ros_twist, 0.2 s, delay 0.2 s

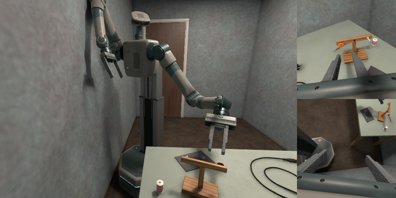R 358 61 391, -7 46 -89, 92 36 11, 128. L 437 764 138, 83 16 -53, 19 -98 0, 39. Camera 1018 867 503, -75 -60 -27, -62 78 -1

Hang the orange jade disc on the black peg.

right_twist: {linear: {x: 0.000, y: 0.000, z: 0.000}, angular: {x: 0.00, y: 0.00, z: 0.00}}
right_gripper: {position: 0.128}
left_twist: {linear: {x: 0.021, y: 0.009, z: -0.012}, angular: {x: -0.01, y: -0.01, z: 0.05}}
left_gripper: {position: 0.039}
